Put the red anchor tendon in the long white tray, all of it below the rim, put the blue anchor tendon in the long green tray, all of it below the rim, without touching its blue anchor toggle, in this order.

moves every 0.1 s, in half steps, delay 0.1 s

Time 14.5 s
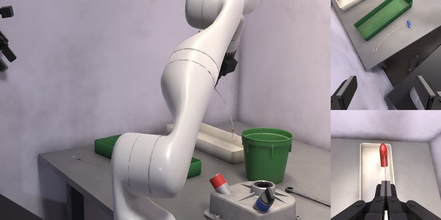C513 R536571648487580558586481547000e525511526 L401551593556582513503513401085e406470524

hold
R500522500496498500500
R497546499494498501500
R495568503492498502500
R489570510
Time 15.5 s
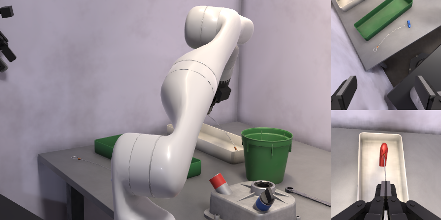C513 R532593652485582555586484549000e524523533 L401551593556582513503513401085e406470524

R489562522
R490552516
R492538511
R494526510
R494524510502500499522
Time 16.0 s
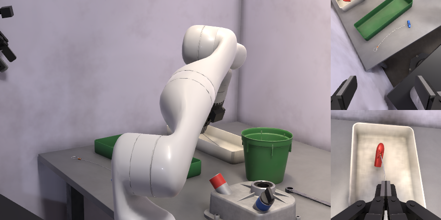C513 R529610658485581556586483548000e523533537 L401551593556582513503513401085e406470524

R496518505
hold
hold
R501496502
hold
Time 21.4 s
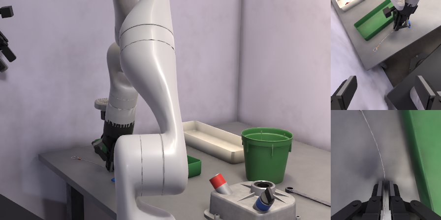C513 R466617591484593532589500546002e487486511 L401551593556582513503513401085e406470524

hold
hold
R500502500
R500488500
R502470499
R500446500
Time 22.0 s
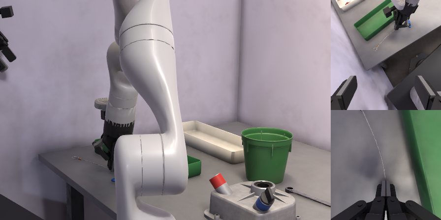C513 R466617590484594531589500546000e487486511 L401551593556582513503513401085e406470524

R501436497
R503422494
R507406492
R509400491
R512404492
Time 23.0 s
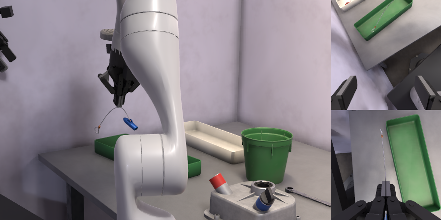C513 R471572589484593532589500546000e489471489 L401551593556582513503513401085e406470524

hold
hold
hold
hold
hold
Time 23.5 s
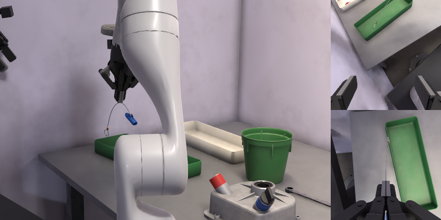C513 R471570589484593532589500546000e490471489 L401551593556582513503513401085e406470524

hold
hold
hold
hold
R518500509502496499500
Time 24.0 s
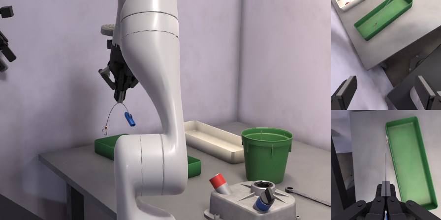C513 R471570589484593532589500546000e490471489 L401551593556582513503513401085e406470524

R541498519506492499500e515504508
R568498530508488498500e529506512
R577500535511484499500e541510517
R579510536511486499500
R572520530508488498500
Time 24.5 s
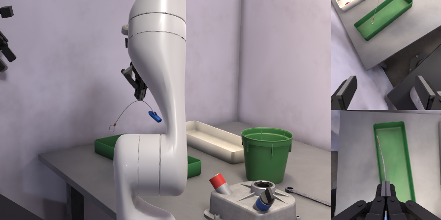C513 R484570595482592536584495554000e495473491 L401551593556582513503513401085e406470524

R549526524
R530528514
R512518505
hold
hold
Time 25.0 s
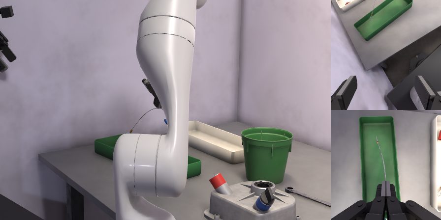C513 R496576600481591538581493558000e503476497 L401551593556582513503513401085e406470524

hold
hold
hold
hold
hold
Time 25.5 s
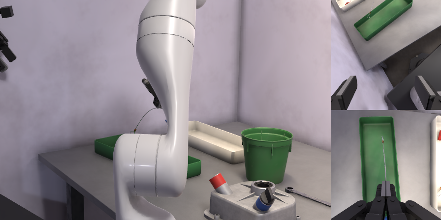C513 R496576600481591538581493558000e503476497 L401551593556582513503513401085e406470524

hold
hold
hold
hold
hold
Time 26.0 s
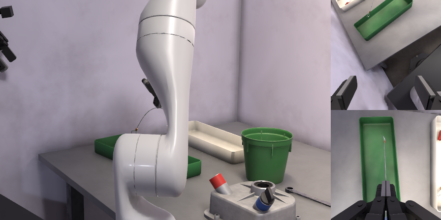C513 R496576600481591538581493558000e502476497 L401551593556582513503513401085e406470524

R500524500494498501500
R501550497485498501500
R500572500482500500500
R497572504488500499500
R494576505
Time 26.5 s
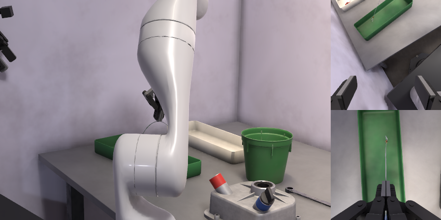C513 R496587600480594529581499559000e503481504 L401551593556582513503513401085e406470524

R493576508498500501500
R493574508
R495572507
R496562505
R496548505
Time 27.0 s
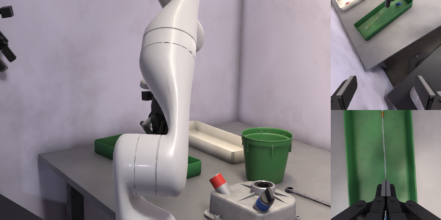C513 R494606602480594527581500559000e505490514 L401551593556582513503513401085e406470524

R499536503
R499530503500500500522
R499516503
R498504501
hold
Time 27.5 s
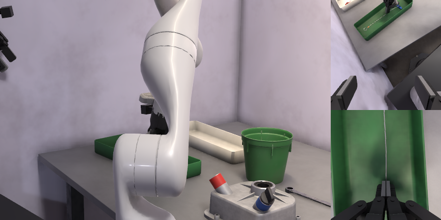C513 R494616603480594527581500559000e506494518 L401551593556582513503513401085e406470524

hold
hold
hold
hold
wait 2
R501478497503500501500
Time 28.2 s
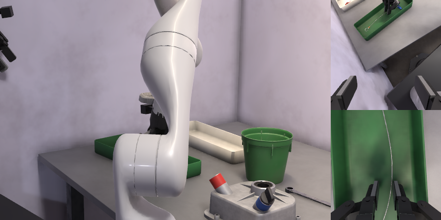C513 R494615603480594527581500559022e505494518 L401551593556582513503513401085e406470524

R499454494506500499500
R495428491511500499500e487454453
R485420483509500500500
R466420477510500502500
R441432470510498502500
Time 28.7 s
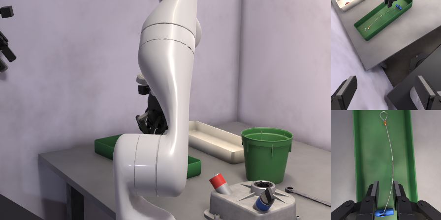C513 R492602601480592533581496559022e503485508 L401551593556582513503513401085e406470524

R424450463508498503500
R421456465508500503500
R421462464508500503500
R424466467507500501500
R441472474505500502500
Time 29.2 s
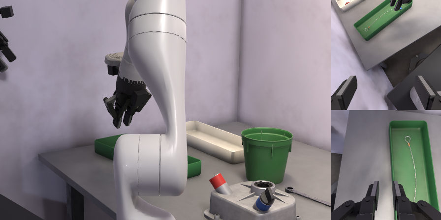C513 R471586590477588542580493559022e496473493 L401551593556582513503513401085e406470524

R459482483
R485492492503500501500
hold
R502502499
hold
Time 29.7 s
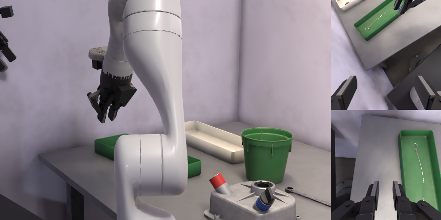C513 R463582587477587544580491559022e492470487 L401551593556582513503513401085e406470524

hold
hold
R500500500
hold
hold
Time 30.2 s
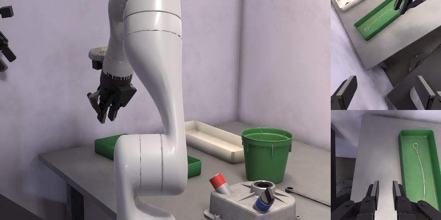C513 R463582587477587544580491559022e492470487 L401551593556582513503513401085e406470524

hold
hold
hold
hold
hold
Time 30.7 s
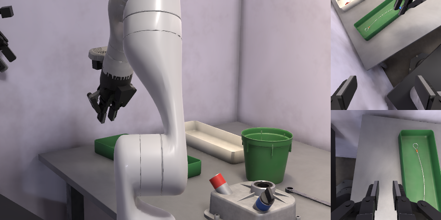C513 R463582587477587544580491559022e492470487 L401551593556582513503513401085e406470524

done
